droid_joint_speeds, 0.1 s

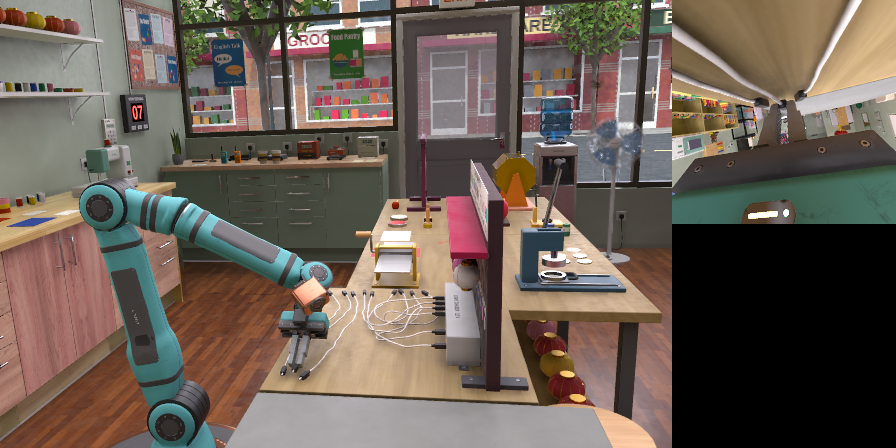R joints -9 -16 134 125 -80 -61, 447 -123 27, 1 -82 -58, 100 0 2, 10. Camera 837 -1277 611, -23 95 -22, 97 23 -4

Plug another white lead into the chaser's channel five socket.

[-0.04, -0.28, -0.10, -0.05, 0.33, -0.31, 1.00]
